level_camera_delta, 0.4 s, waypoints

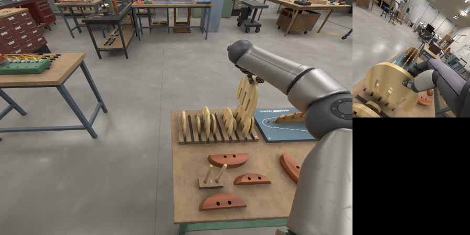R 320 323 515, 17 94 30, 98 -19 4, 7, tips 13 29 104, 20 49 105, 5 48 105, -8 36 47. Base. Camera 649, 0 72 69, 100 0 0

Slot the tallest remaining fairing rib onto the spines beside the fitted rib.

R608487504500500499493t502518493i498491497m500492496r500500500 B500500500
